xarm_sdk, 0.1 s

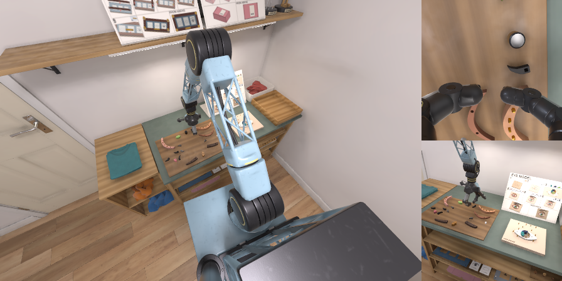R 720 43 66, -2 -1 -100, 99 -11 -2, 21, tips 0 -23 158, 30 124 157, 0 21 160, -30 123 158. Camera 8 177 904, 55 -21 -81, -36 -93 0
arm.set_servo_cartesian([719.5, 43.2, 65.9, -179.1, 0.5, 84.0])
arm.set_gripper_position(118)
arm.move_thumb(0.0, -23.4, 157.7)
arm.move_index(30.3, 124.4, 156.9)
arm.move_middle(0.0, 21.0, 160.2)
arm.move_ring(-30.3, 123.4, 158.2)

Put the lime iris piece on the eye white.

arm.set_servo_cartesian([728.7, 108.5, 65.7, -179.3, 0.0, 91.0])
arm.set_gripper_position(121)
arm.move_thumb(0.0, -23.6, 157.8)
arm.move_index(30.3, 124.4, 157.0)
arm.move_middle(0.0, 21.5, 160.2)
arm.move_ring(-30.3, 125.4, 156.3)
